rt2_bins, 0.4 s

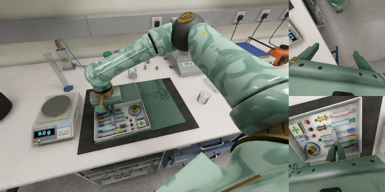R 496 -90 65, 0 -1 -100, 30 96 -1, 8. L 342 382 237, 0 -1 -100, -57 82 0, 110. Base. Camera 148 -43 509, 57 -37 -73, -54 -84 0

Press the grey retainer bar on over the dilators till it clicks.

0 128 127 127 128 128 128 255 128 128 128 128 128 128 0 128 128 128
